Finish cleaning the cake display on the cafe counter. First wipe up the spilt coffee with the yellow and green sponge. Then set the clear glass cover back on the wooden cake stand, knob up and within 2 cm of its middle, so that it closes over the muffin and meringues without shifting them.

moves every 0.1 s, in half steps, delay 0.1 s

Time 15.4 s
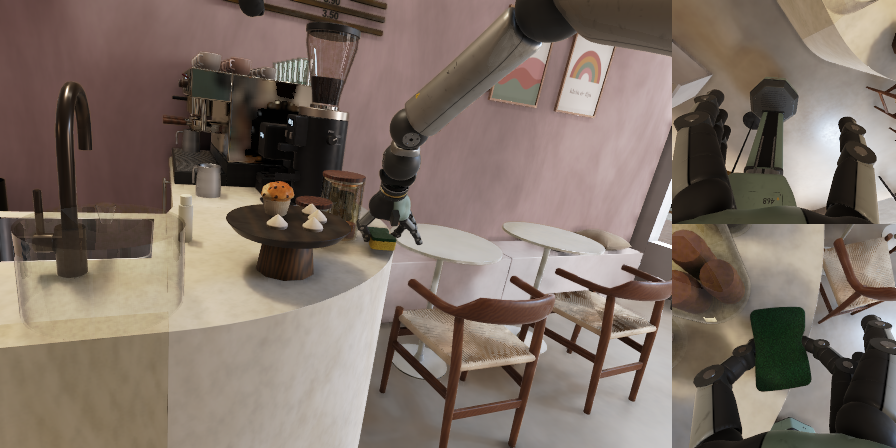C516 R537570481502585553599489513039t500466645i523588639m500523646r477589639e571456398 L475481318500600500538500592126t500576645i523426647m500426647r477426647e501409242

R504524507
R504516501
R501502499501500501500
hold
hold
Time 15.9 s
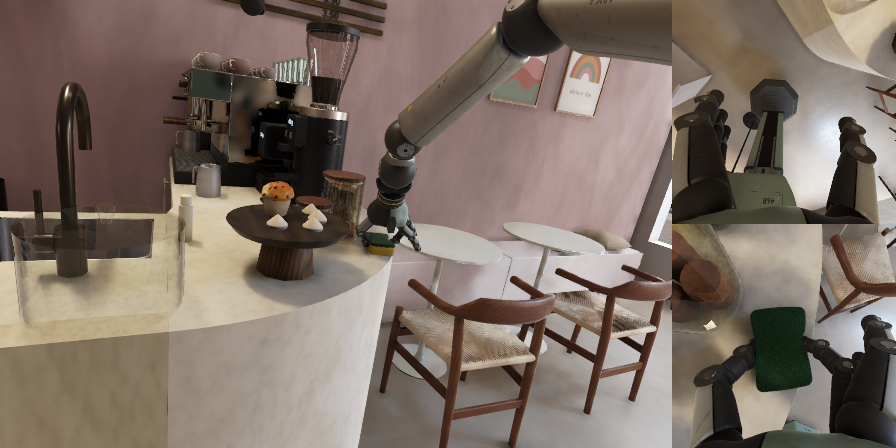C516 R538574483504584554599490510039t500467644i523588639m500523646r477589639e568461398 L476481318500600500538500592126t500576645i523426647m500426647r477426647e501409242

hold
Rt500499500i500504498m500502500r500503498
Rt500490501i500509494m500515501r500509493
Rt500484501i500511492m500523501r500512491
Rt500482501i500510492m500522500r500510492
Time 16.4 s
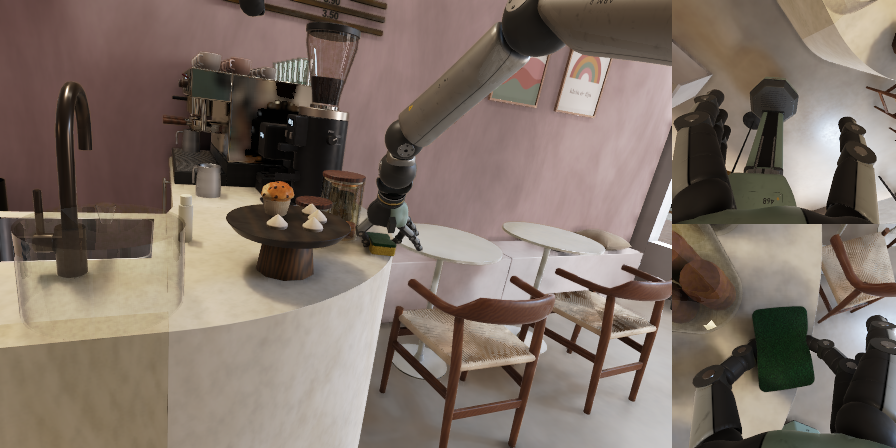C516 R538574483504584554599490510050t500465644i523594636m500532647r477594636e568461398 L476481318500600500538500592126t500576645i523426647m500426647r477426647e501409243

Rt500482500i500507494m500515499
Rt500484499m500506499r500503497
Rt500485499
R500500497m500499500
R500484494t500490499
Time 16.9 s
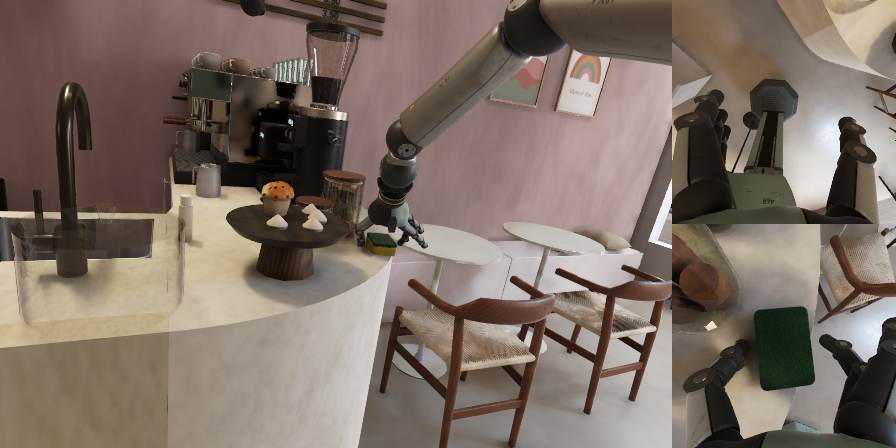C516 R538573483503584554599490509082t500449645i523602629m500549647r477602629e568461398 L476481318500600500538500592126t500576645i523426647m500426647r477426647e501409243

R500466492r500500501
R500442480t500502500
R504428465t500506501r500500501
R506432448t500507501
R509446439499500499500
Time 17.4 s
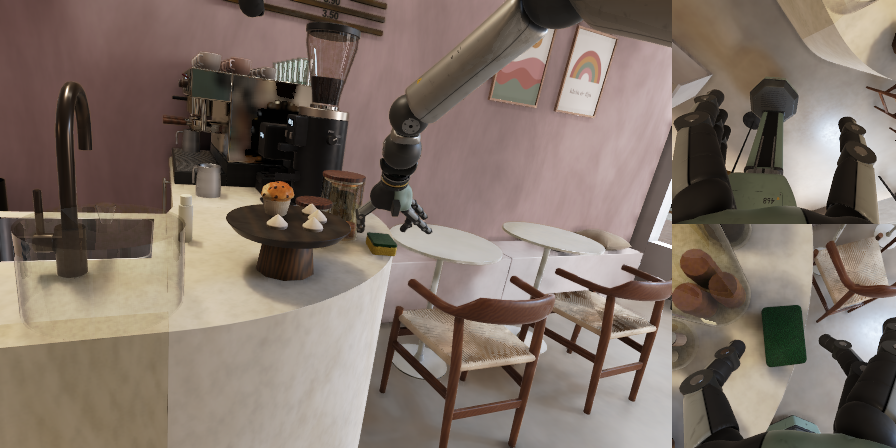C516 R538561478504584554599489510085t500445644i523602629m500549647r477602629e572452397 L475481318500600500538500592126t500576645i523426647m500426647r477426647e501409242

R507462446r500501499
R505476463
R502488480
R503494491500500500500t500501500
hold
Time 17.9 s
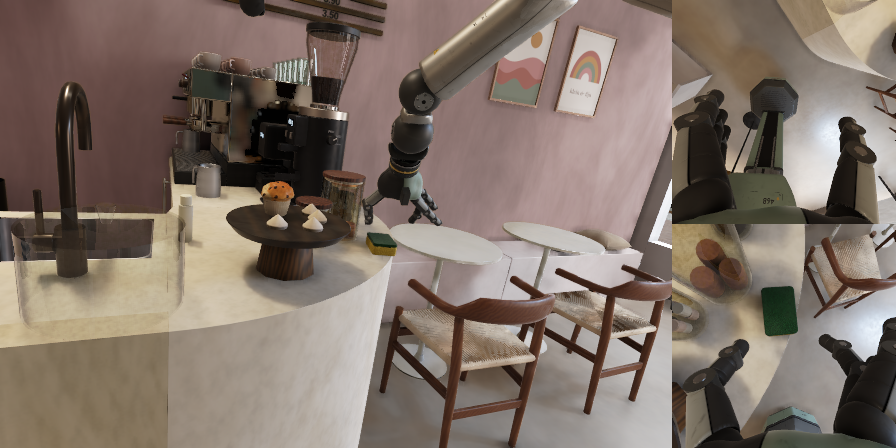C516 R540554468504585553599489510082t500449645i523602629m500549647r477601631e579441393 L475481318500600500538500592126t500576645i523426647m500426647r477426647e501409243

hold
hold
hold
R500496497
R500494494
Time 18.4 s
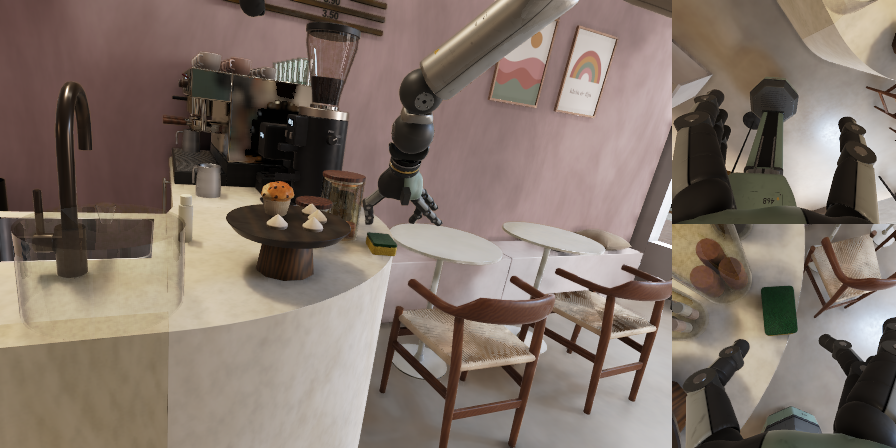C516 R540554468504585553599489510082t500449645i523602629m500549647r477601631e579441393 L476481318500600500538500592126t500576645i523426647m500426647r477426647e501409243

hold
hold
hold
R498480482501492501500t500502500m500497500
R496462463501484501500t500506500m500494500
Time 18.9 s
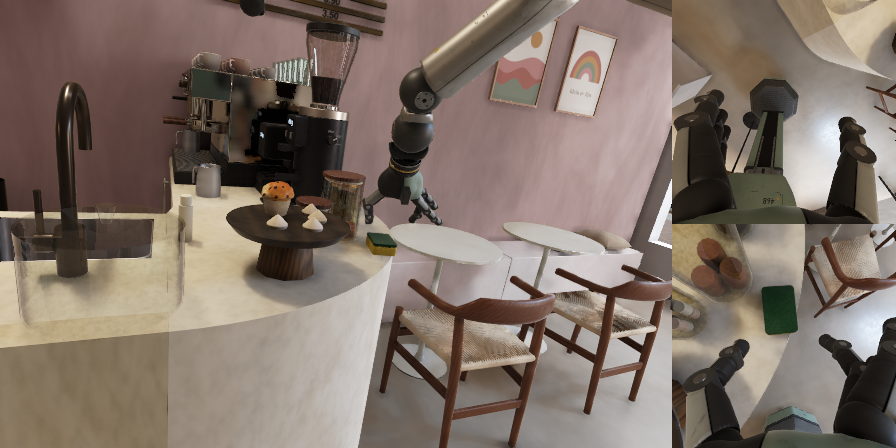C516 R540553467504585553599489510082t500449645i523602629m500549647r477601631e579441393 L475481318500600500538500592126t500576645i523426647m500426647r477426647e501409242

R495440445503476503500t500509500m500491500
R494426431503472503500t500511500m500489500
R493420424503468503500m500495500
R491420425504468501500t500507500m500495500
R490422427504468501500t500502500i500499501m500495500r500501499e574464458
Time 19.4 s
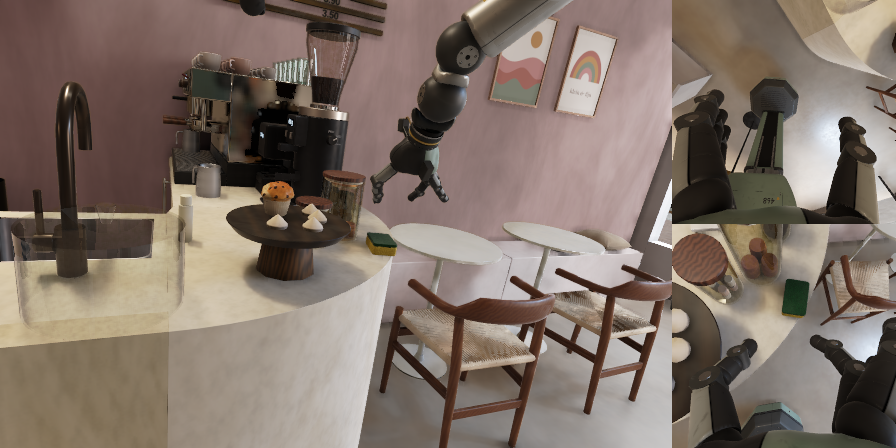C516 R538535451488583555593491534061t500460645i523603629m500538647r477601631e593426384 L476481318500600500538500592126t500576645i523426647m500426647r477426647e501409242

R487424427503466503500t500502500i500497503m500492499r500498501e591486466
R480426425503464503500t500502500i500501500m500499500r500502498e589496469
R473428427503464503500m500501500e576508476
R463432429503464503500i500501499r500503498e556506476
R453438430503462503500r500504496e542512485
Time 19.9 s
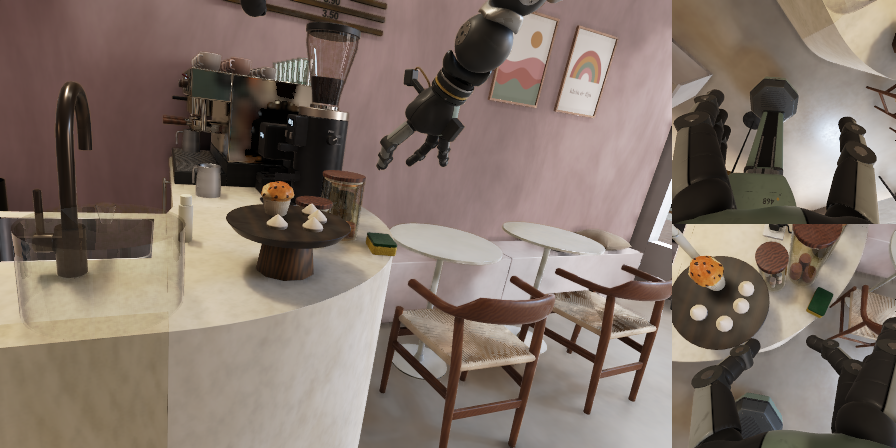C516 R532516431468580551578491562054t500463645i523603629m500534647r477600632e615421374 L476481318500600500538500592126t500576645i523426647m500426647r477426647e501409243

R446446435503462503500r500503497e530520501
R439454439503464503500r500502498e514514505
R434462445503464503500
R425468445503462503500
R416472449504464504500
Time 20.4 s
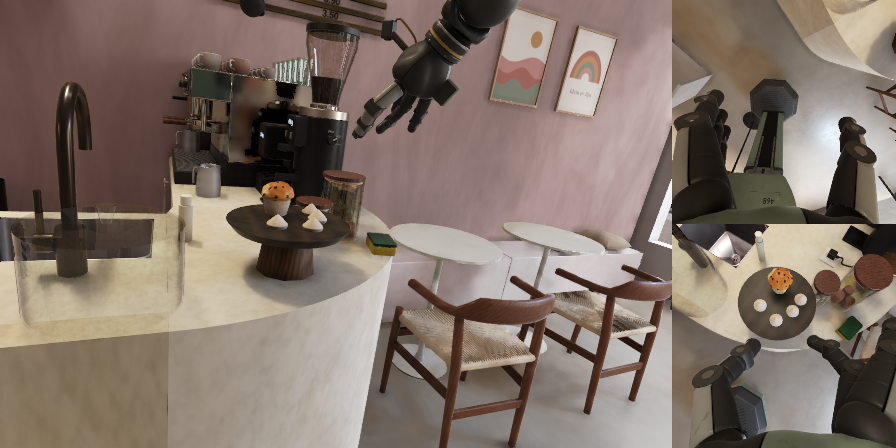C516 R515503414451578539551489585054t500463645i523602629m500535647r477603629e621423372 L476481318500600500538500592126t500576645i523426647m500426647r477426647e501409243

R411480454504466504500
R406486457504464504500
R402492461503466503500
R400496465503468503500
R400498465503468506500
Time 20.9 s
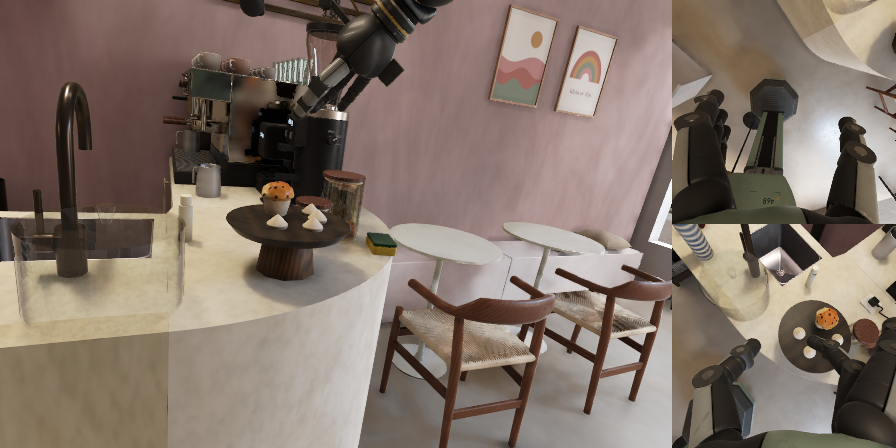C516 R489499402439575524521487597054t500463645i523602629m500535647r477603629e608423378 L476481318500600500538500592126t500576645i523426647m500426647r477426647e501409243

R403498468503468506500
R403500468504466504500
R402508469504466504500
R402518472504468504500
R405532475501474504500
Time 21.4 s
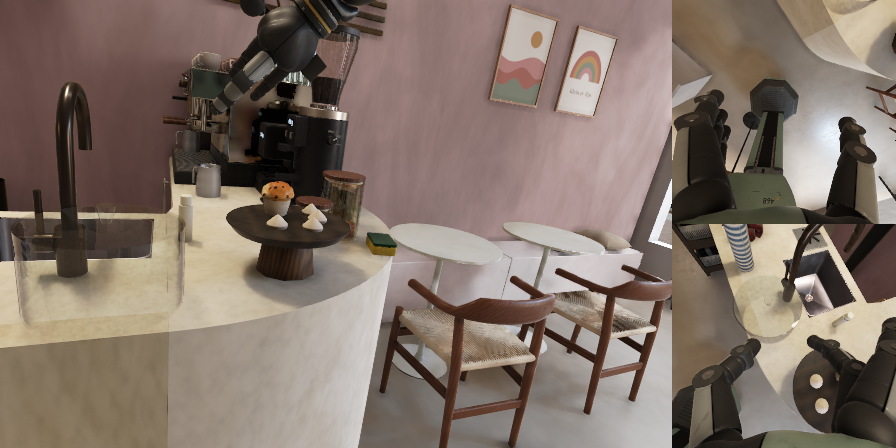C516 R461501393432573506490483598054t500463645i523602629m500535647r477603629e585422382 L476481318500600500538500592126t500576645i523426647m500426647r477426647e501409243

R410546478500484503500
R419560483501494501500
R426568487e410546505
R433576489e418560510
R442576494e425558506
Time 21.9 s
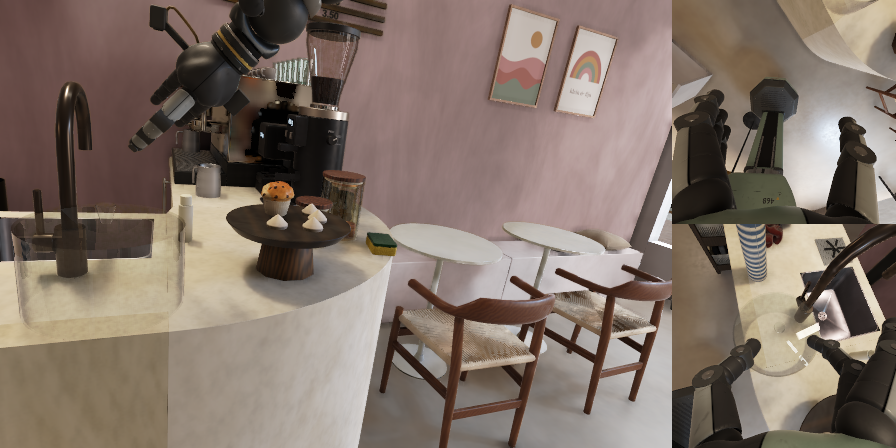C516 R437517388431573499480482596054t500463645i523602629m500535647r477603629e559430382 L475481318500600500538500592126t500576645i523426647m500426647r477426647e501409243

R457560495
R470542496
R486520495501500501500
R497504497
hold
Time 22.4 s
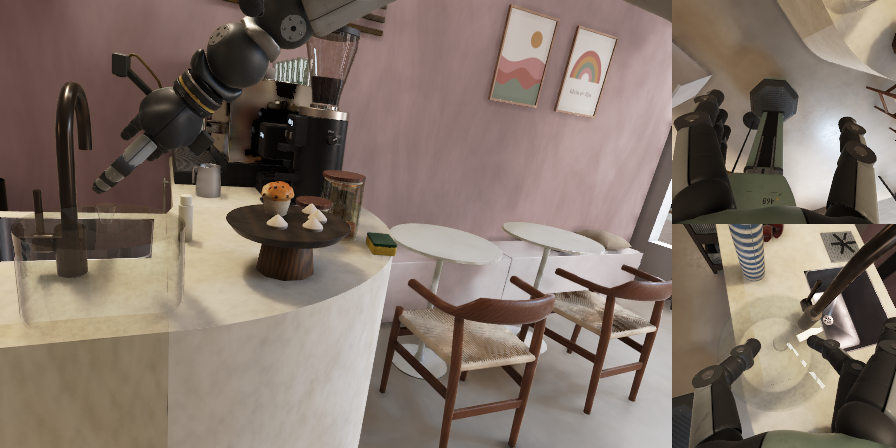C516 R428529387431572499480482596054t500463645i523602629m500535647r477603629e546440382 L475481318500600500538500592126t500576645i523426647m500426647r477426647e501409243

hold
hold
hold
R503498497
hold
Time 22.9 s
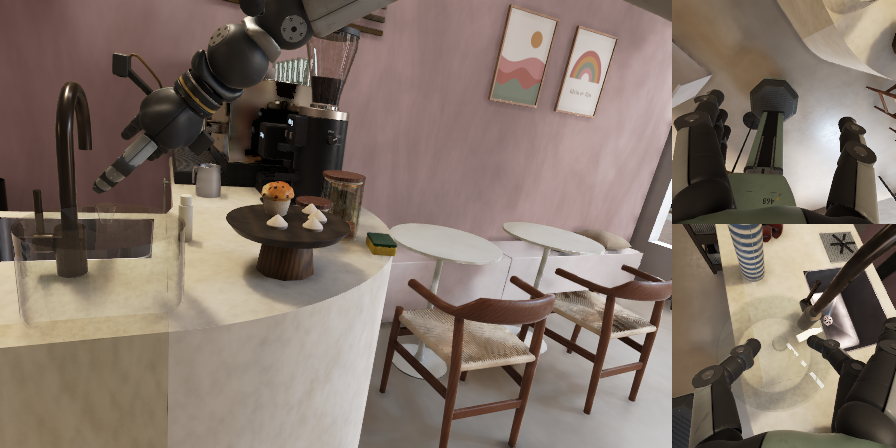C516 R428529387431572499480482596054t500463645i523602629m500535647r477603629e546440382 L475481318500600500538500592126t500576645i523426647m500426647r477426647e501409243

hold
R501498499
R501498499
hold
R499506496t500503500m500497500
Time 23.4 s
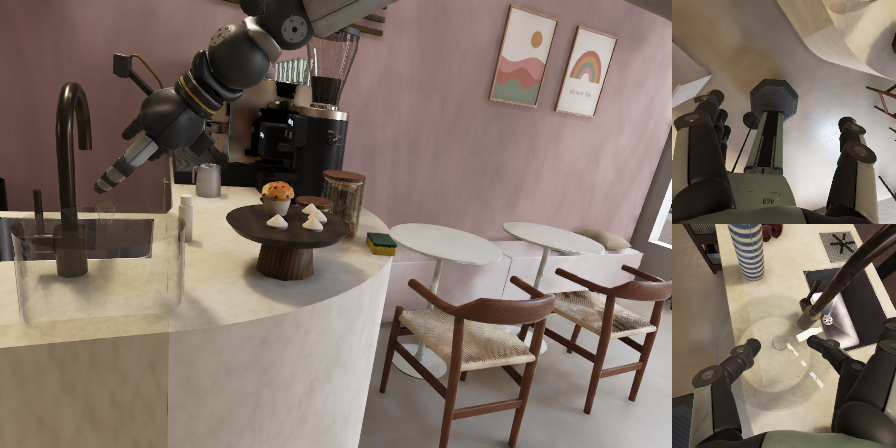C516 R428529387431572499480482596054t500463645i523602629m500535647r477603629e546440382 L476481318500600500538500592126t500576645i523426647m500426647r477426647e501409243

R493524496t500505500m500495500
R490538496
R490544496t500505500m500495500
R494542497t500505500m500495500e480536503
R500538497t500505500m500495500e486534506
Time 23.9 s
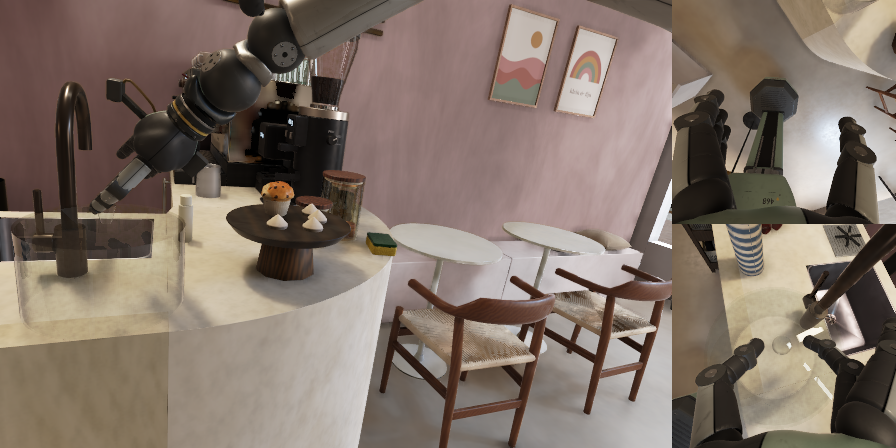C516 R426539387431572499480482596044t500468645i523602629m500530647r477603629e541444382 L475481318500600500538500592126t500576645i523426647m500426647r477426647e501409243

R501526499t500505500m500495500
Rt500505500m500495500
Rt500505500m500495500
Rt500505500m500495500
Rt500505500m500495500
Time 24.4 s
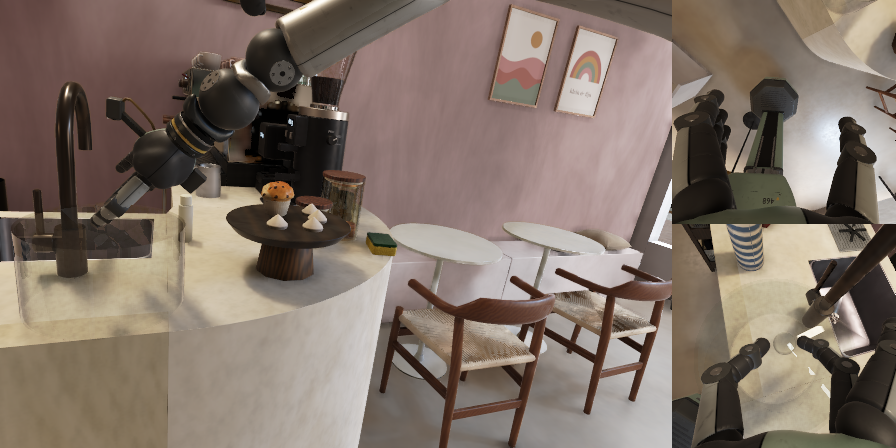C516 R425543386430572499480482596030t500475645i523602629m500522647r477603629e540448383 L476481318500600500538500592126t500576645i523426647m500426647r477426647e501409243

Rt500505500m500495500
Rt500505500m500495500
Rt500504500m500495500
Rt500504500m500495500
Rt500504499m500493498
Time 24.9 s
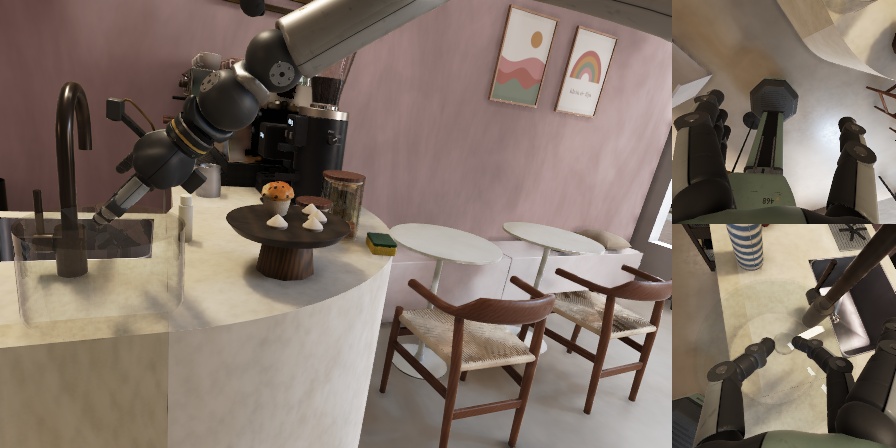C516 R425543387430572499480482596018t500480645i523602629m500516647r477603629e540448383 L476481318500600500538500592126t500576645i523426647m500426647r477426647e501409243

Rt500514495i500495504m500478490r500495504
Rt500523489i500494505m500466480r500494505
Ri500494505m500466479r500494505
Rt500523489i500494505m500465479r500494505
Rt500523488i500494505m500464477r500494505
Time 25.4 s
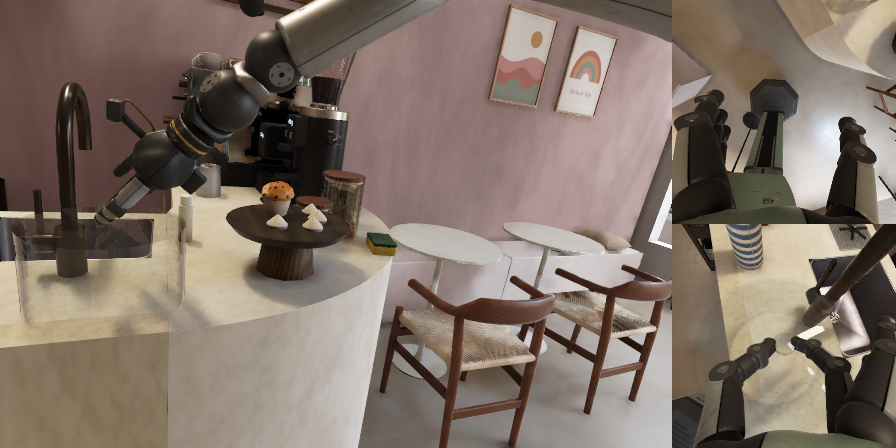C516 R425543387431572499480482596013t500483644i523597634m500514646r477597634e540448383 L475481318500600500538500592126t500576645i523426647m500426647r477426647e501409243

Ri500493505r500493505
Ri500493504r500493504
R501496496i500493504r500493504
Ri500493504r500493504
Ri500493504r500493504
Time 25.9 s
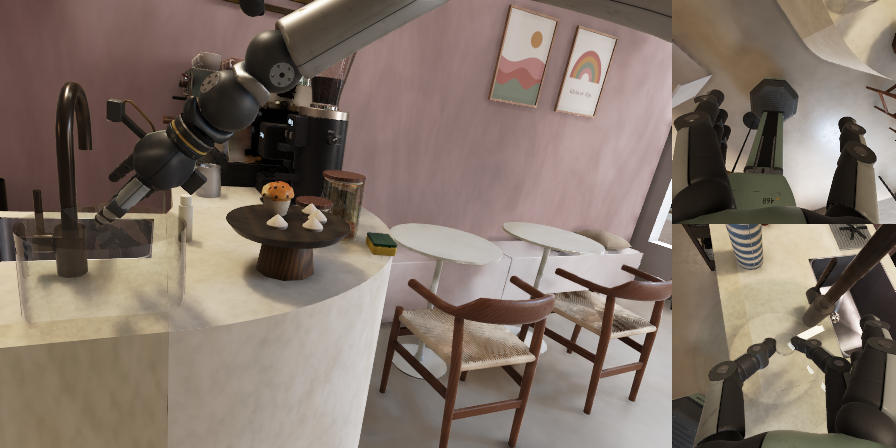C516 R426543387431572499480482596013t500483644i523587641m500514646r477587640e540448383 L476481318500600500538500592126t500576645i523426647m500426647r477426647e501409243

Ri500493503r500493504
hold
R501492496i500496502
R506478494
R510460493t500518492i500498501m500470483r500499500
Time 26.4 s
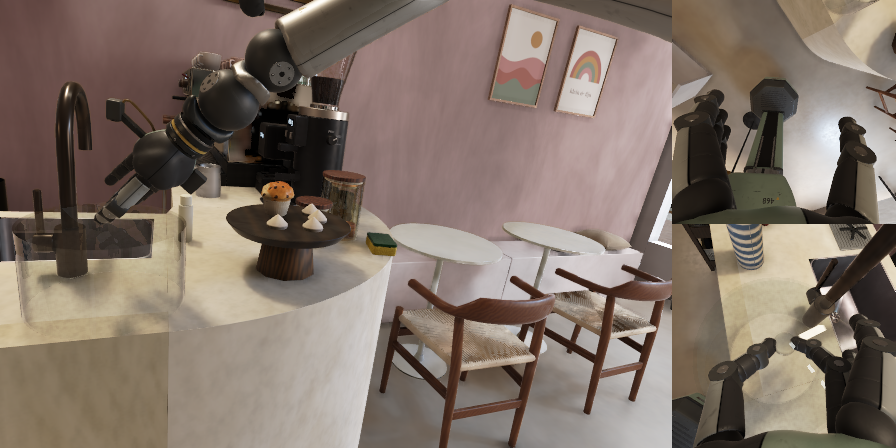C516 R426543386431572499480482596013t500483644i523579645m500514646r477579645e540448383 L475481318500600500538500592126t500576645i523426647m500426647r477426647e501409243

R515444495t500513495i500497501m500477489r500498500
R523432497t500515493i500499500m500474486
R530420504t500519492m500470484r500499500
R534408508t500522490m500467481e551462505
R540400511t500524488i500501500m500464478
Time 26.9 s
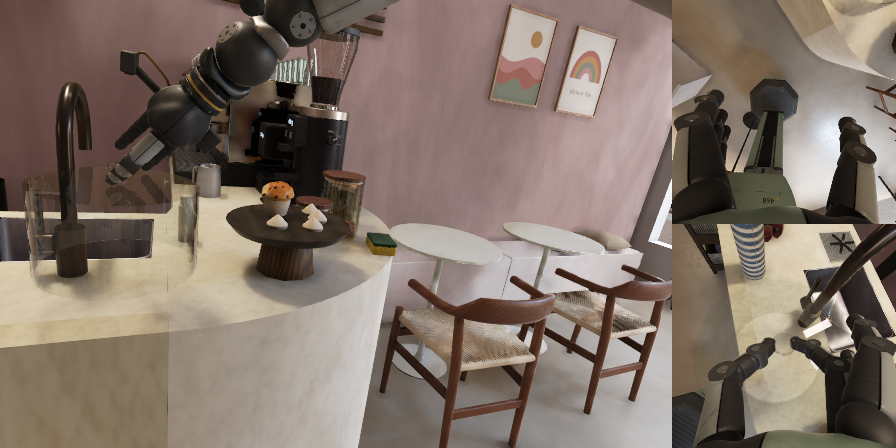C516 R431526387431572499480482596013t500482644i523576645m500514646r477577645e548438383 L476481318500600500538500592126t500576645i523426647m500426647r477426647e501409243

R544400512
R550402520
R557412530m500465478
R566428544
R570444557
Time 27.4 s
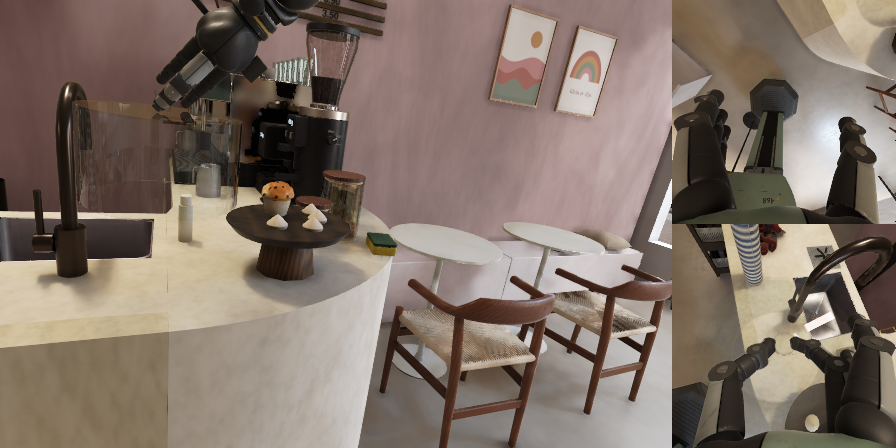C516 R445501394430572499480482596013t500483644i523577645m500514646r477577645e567428383 L476481318500600500538500592126t500576645i523426647m500426647r477426647e501409243

R575466566
R576482571
R576494573499500499500e553510509
R575496575e540494496
R575498575500500500500e528482485
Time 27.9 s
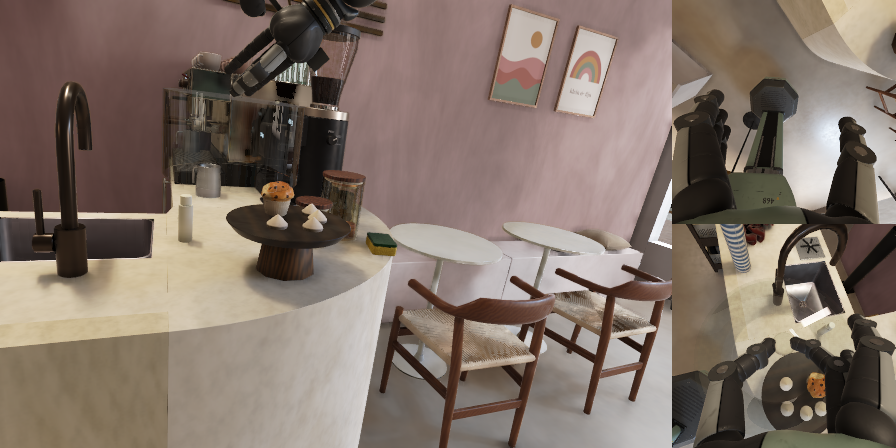C516 R466495414431572499480483596013t500483644i523577645m500514646r477577645e587428386 L476481318500600500538500592126t500576645i523426647m500426647r477426647e501409243

R572498572e520482485
R568498565e515490493
R559496557e507494496
R545498543e503500500
R532498531e499502501
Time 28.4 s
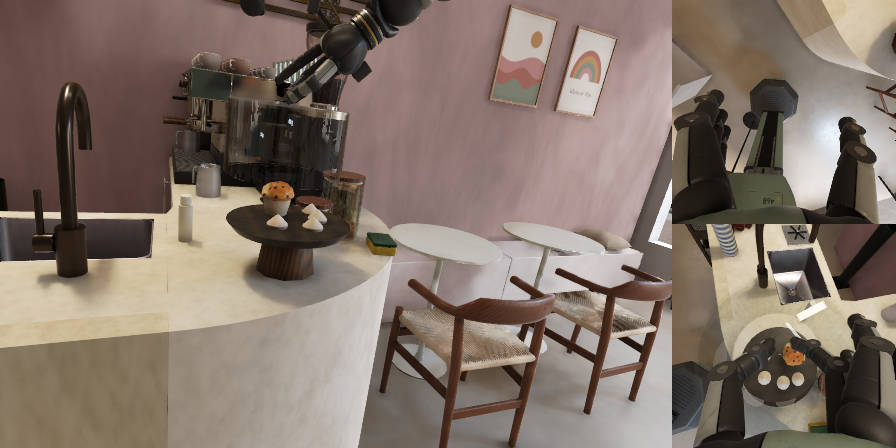C516 R484495433431572499480482596013t500483644i523577645m500513646r477577645e594425383 L476481318500600500538500592126t500576645i523426647m500426647r477426647e501409242

R517496514e496500501
Re493500502
hold
hold
R503516497497500500500
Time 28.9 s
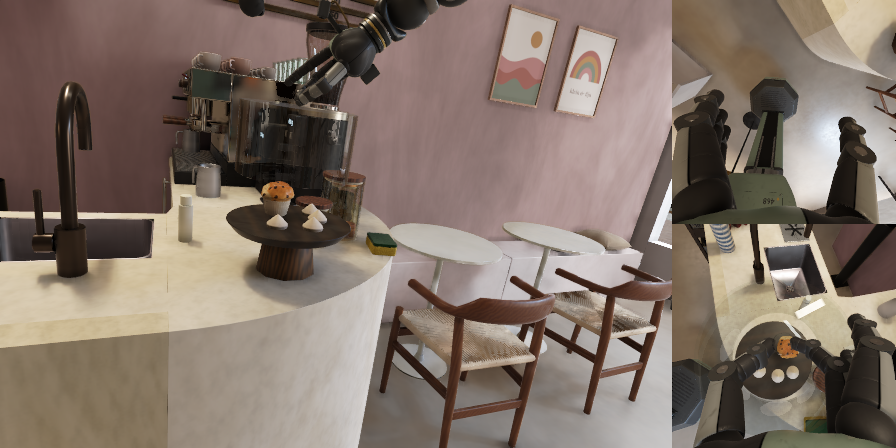C516 R487495436431572499480482596013t500483644i523577645m500513646r477577645e594424383 L475481318500600500538500592126t500576645i523426647m500426647r477426647e501409242

R503536497494500497500e482514513
R503548497496500499500e475512512
R501550496e479514510
R504554496e479518513
R504548496e476514510
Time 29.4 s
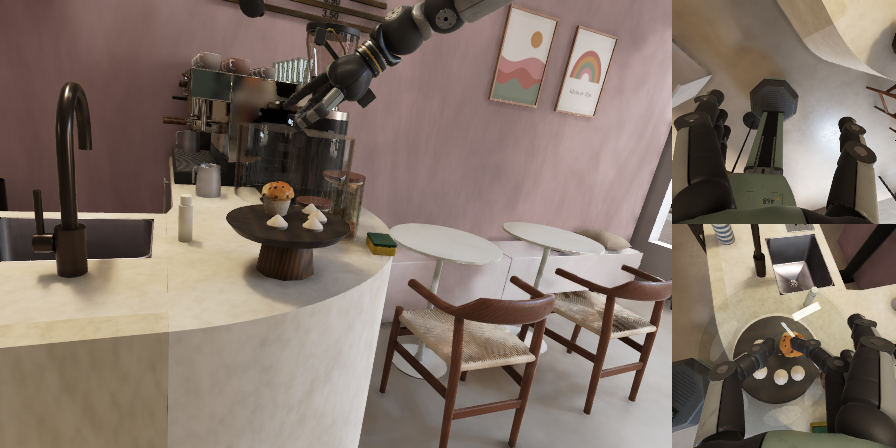C516 R487507436431573497480485597013t500483644i523577645m500513646r477577645e591427385 L475481318500600500538500592126t500576645i523426647m500426647r477426647e501409243

R504534496
R501520496
R501514496
R503512497
R503510497
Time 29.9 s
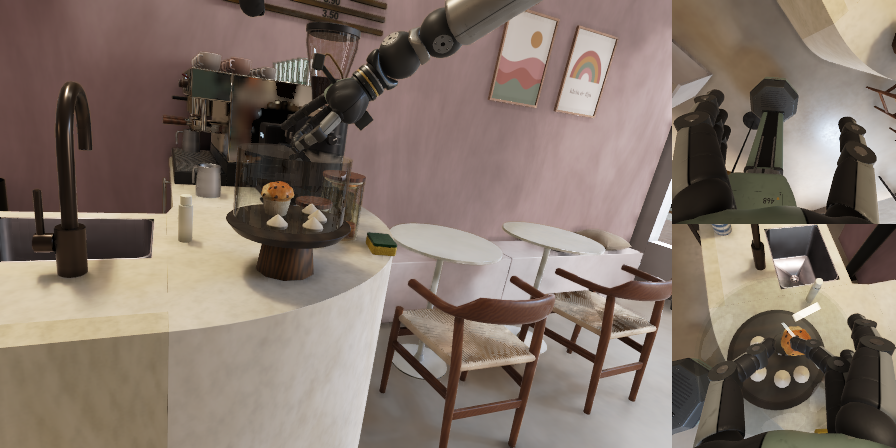C516 R487516436431573497480485597013t500483644i523577645m500513646r477577645e587429387 L476481318500600500538500592126t500576645i523426647m500426647r477426647e501409242

R501508496
R501504496
hold
hold
hold
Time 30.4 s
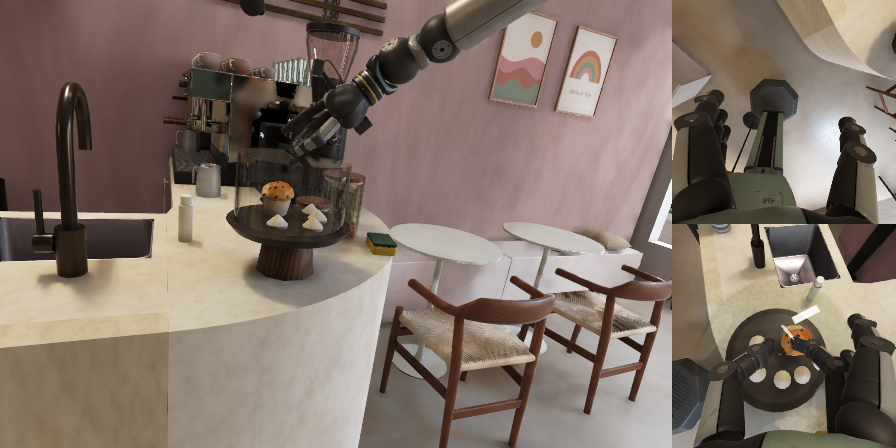C516 R487517436431572497480485597013t500483644i523577645m500514646r477577645e587430388 L476481318500600500538500592126t500576645i523426647m500426647r477426647e501409242

Rt500518492m500472486
Rt500506498m500490496
Rt500499500m500500501
Rm500501500
Rt500499500
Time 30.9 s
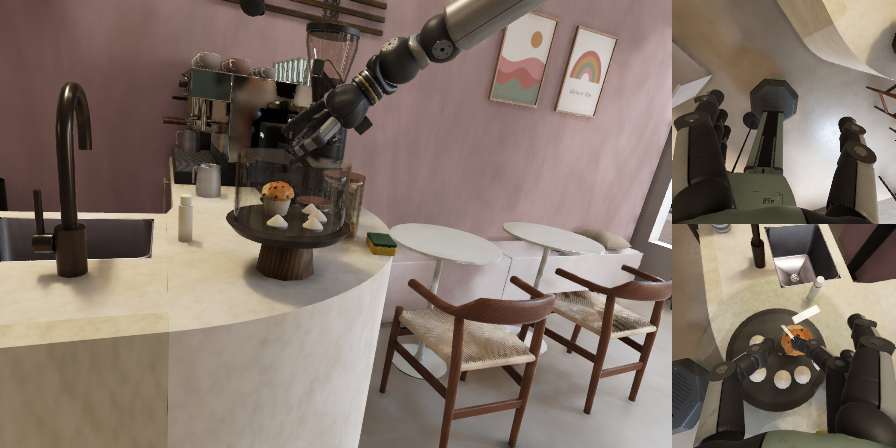C516 R487517436431572497480485597016t500482644i523577645m500515647r477577645e587430388 L476481318500600500538500592126t500576645i523426647m500426647r477426647e501409243

Rt500499500m500500499
Rt500497500i500502499m500502499r500502499
Rt500491501i500509495m500508500r500510495
Rt500485501i500515491m500514500r500514492
Rt500480501i500517490m500514501r500518490
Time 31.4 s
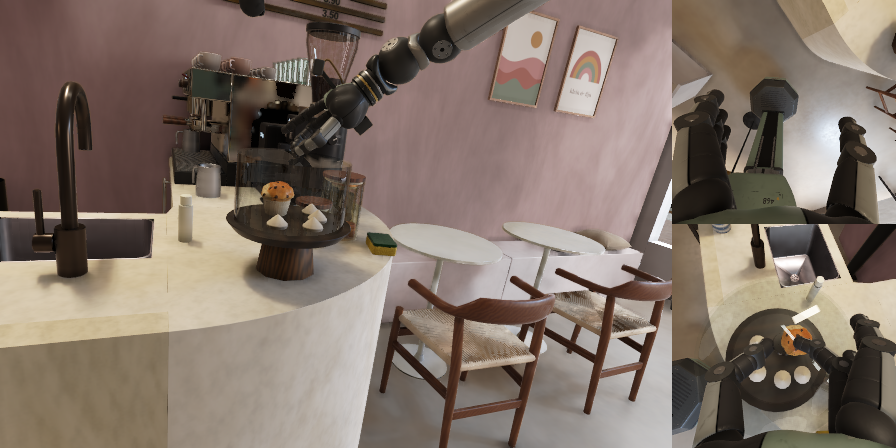C516 R487517437431572497480485597024t500479644i523582643m500520646r477582643e587430388 L476481318500600500538500592126t500576645i523426647m500426647r477426647e501409243

R501502496t500479500i500516490r500515490
Rt500481500i500511492r500511492
Rt500485500i500506495
Rt500488500i500503497
R503502497t500491501i500504496r500504496
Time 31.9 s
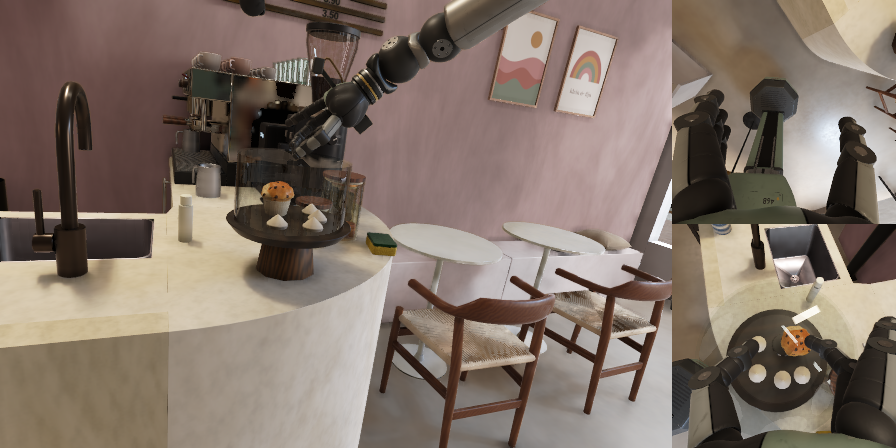C516 R486517437431572497480485597054t500460644i523599632m500532647r477599633e587430388 L476481318500600500538500592126t500576645i523426647m500426647r477426647e501409243

R503484497t500494501r500504496
R504458496t500496502i500503498
R515428495t500505501r500502498
R534416497t500510501i500503497
R564428497t500511500
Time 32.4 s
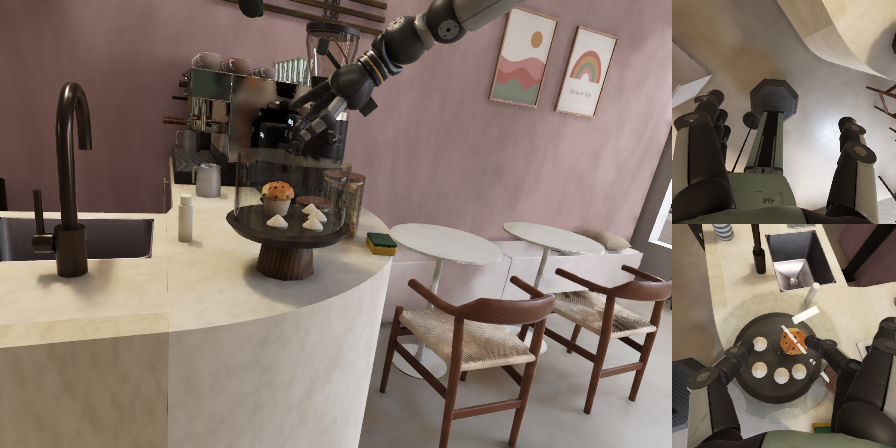C516 R489507437431573497480485597058t500456645i523601630m500532647r477598633e589426385 L475481318500600500538500592126t500576645i523426647m500426647r477426647e501409243

R586446500i500501499
R595462502r500503498
R589468503r500505496
R571474499r500504496
R549480498r500503497
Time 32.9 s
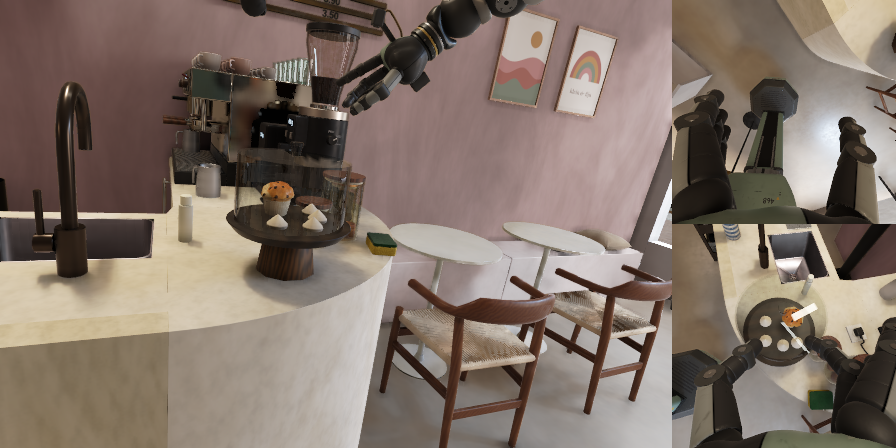C516 R512494438431572498480485597049t500465645i523603629m500532647r477601631e605419376 L476481318500600500538500592126t500576645i523426647m500426647r477426647e501409243

R525490497r500502498
R508496497r500503498
hold
Rr500503497
hold
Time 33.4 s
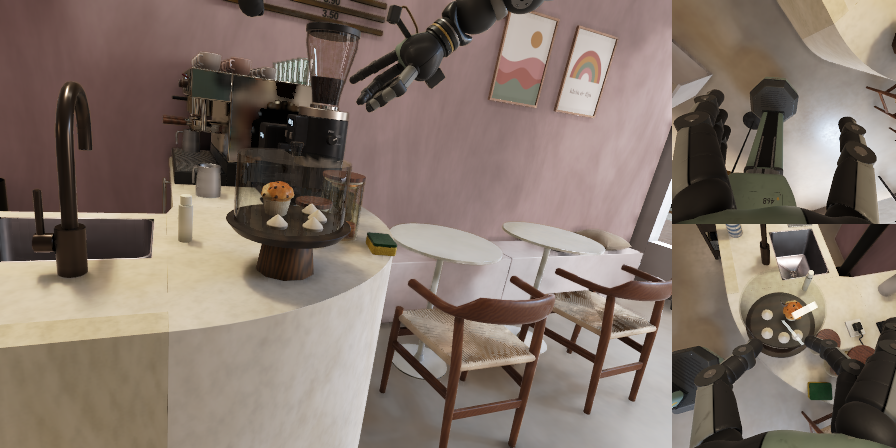C516 R517493438431573497480485597049t500465645i523603629m500532647r477601630e609418373 L475481318500600500538500592126t500576645i523426647m500426647r477426647e501409243

Rr500501499
hold
hold
hold
hold
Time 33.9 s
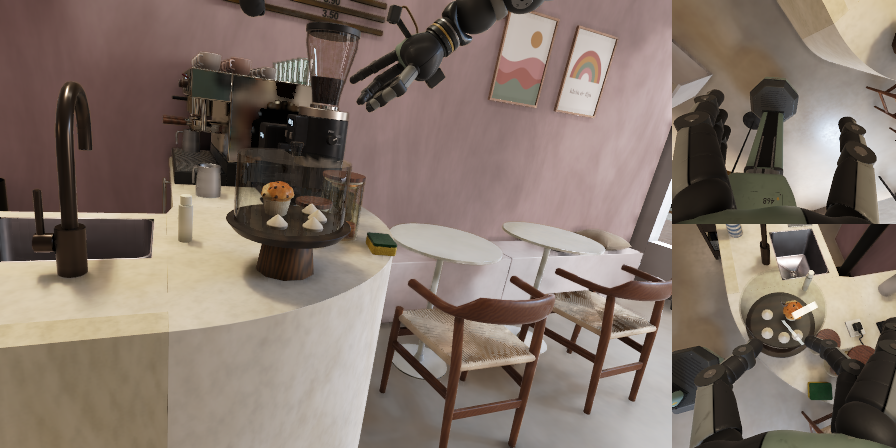C516 R517493438431573497480485597049t500466645i523603629m500532647r477603629e609418373 L476481318500600500538500592126t500576645i523426647m500426647r477426647e501409243

hold
hold
hold
hold
hold
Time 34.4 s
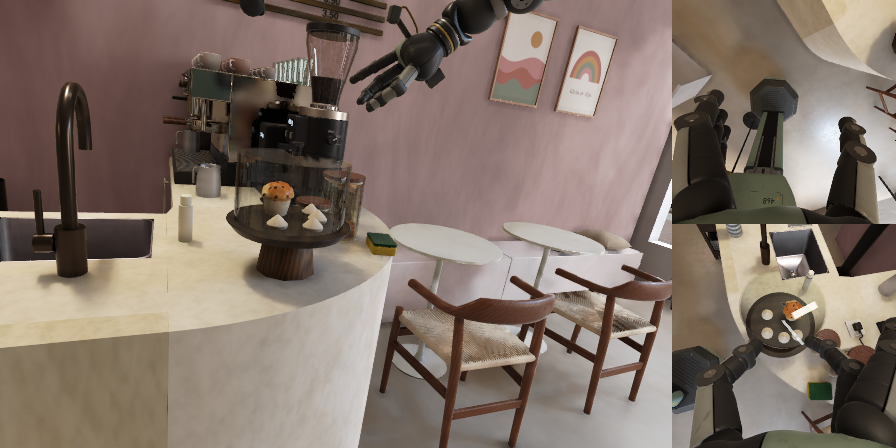C516 R517493438431573497480485597049t500466645i523603629m500532647r477603629e609418373 L476481318500600500538500592126t500576645i523426647m500426647r477426647e501409243

hold
hold
hold
hold
hold
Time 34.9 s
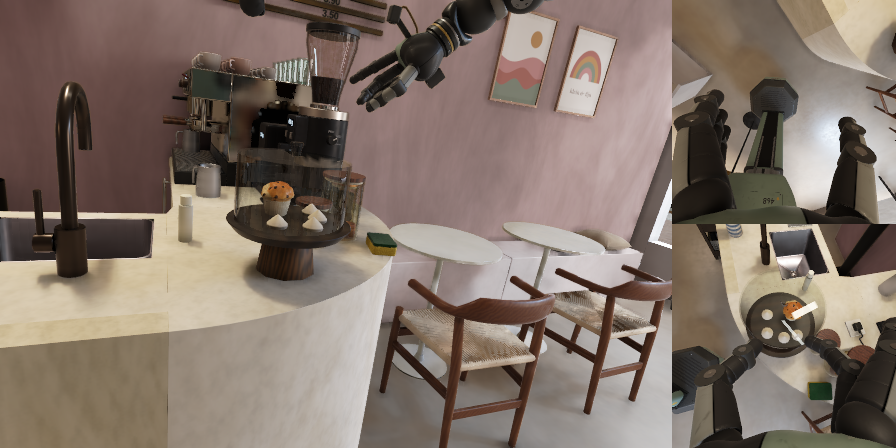C516 R517493438431573497480485597049t500466645i523603629m500532647r477603629e609418373 L476481318500600500538500592126t500576645i523426647m500426647r477426647e501409243

done
